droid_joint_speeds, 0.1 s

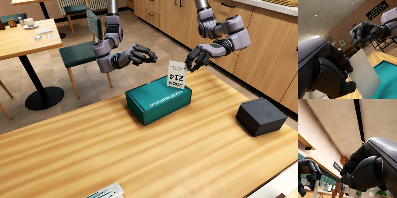R joints 30 -1 75 105 -62 -70, 629 6 220, 26 93 -27, 29 19 94, 0, tips 14 45 123, 21 55 125, 5 57 124, -12 41 61, -27 38 55. L joints 32 15 85 83 -75 -58, 629 158 178, 28 -61 -74, -32 67 -67, 15, tips 15 -33 124, 22 -67 125, 5 -60 125, -11 -40 66, -27 -38 59. Torso joints 438. Base. Camera 1262 12 567, -75 -4 -66, -1 100 -4

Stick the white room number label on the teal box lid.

[0.00, 0.00, 0.00, 0.00, 0.00, 0.00, 1.00, 0.000, 0.000, 0.000, 0.000, 0.000, 0.000, 0.000, 0.000, 0.000, 0.000, 0.000, 0.000, 0.000, 0.000, 0.000, 0.00, 0.00, 0.00, 0.00, 0.00, 0.00, 0.93, 0.000, -0.022, 0.000, 0.008, 0.011, -0.001, 0.000, 0.016, 0.001, 0.000, 0.000, 0.000, 0.000, 0.000, 0.000, 0.000, 0.000, 0.000, 0.00]
